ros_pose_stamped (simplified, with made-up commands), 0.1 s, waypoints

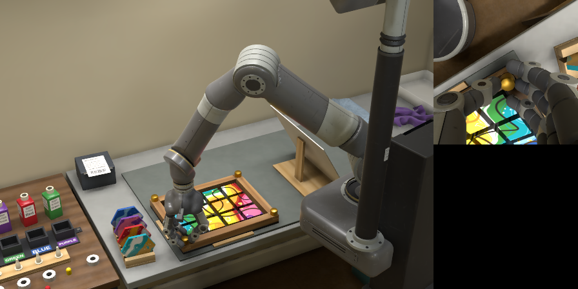R 473 305 68, 0 0 -100, 73 69 0, 19, tips 0 -19 175, 30 9 176, 0 23 179, -30 12 176. Base. Camera -825 1214 1363, 67 -53 -52, -63 -78 -1
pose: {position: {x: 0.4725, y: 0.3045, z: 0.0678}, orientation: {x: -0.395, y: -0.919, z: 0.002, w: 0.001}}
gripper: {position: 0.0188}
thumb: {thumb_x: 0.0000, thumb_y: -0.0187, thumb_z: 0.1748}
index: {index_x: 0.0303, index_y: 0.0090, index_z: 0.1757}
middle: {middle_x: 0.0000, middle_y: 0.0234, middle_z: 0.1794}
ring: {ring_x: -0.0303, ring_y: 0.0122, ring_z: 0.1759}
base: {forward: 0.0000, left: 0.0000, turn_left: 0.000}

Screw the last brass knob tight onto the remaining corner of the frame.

pose: {position: {x: 0.4737, y: 0.3048, z: 0.0673}, orientation: {x: -0.516, y: -0.856, z: 0.002, w: 0.000}}
gripper: {position: 0.0040}
thumb: {thumb_x: 0.0000, thumb_y: -0.0130, thumb_z: 0.1733}
index: {index_x: 0.0303, index_y: 0.0110, index_z: 0.1767}
middle: {middle_x: 0.0000, middle_y: 0.0124, middle_z: 0.1764}
ring: {ring_x: -0.0303, ring_y: 0.0148, ring_z: 0.1767}
base: {forward: 0.0002, left: 0.0000, turn_left: -0.001}
